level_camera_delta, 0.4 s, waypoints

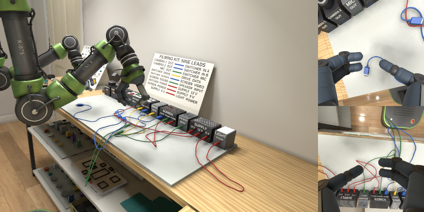R -78 270 756, 0 100 0, -81 0 58, 28, tips 0 -23 130, 12 22 131, -12 22 131. L -332 325 1145, 29 88 39, 28 31 -91, 30, tips 0 24 129, 12 -23 130, -12 -23 130. Base. Camera 447, 2 33 95, 100 -7 0

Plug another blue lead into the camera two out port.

R500500500500499500501t500500500i500500500m500500500 L552515472468445509501t500500500i500500500m500500499 B500500500
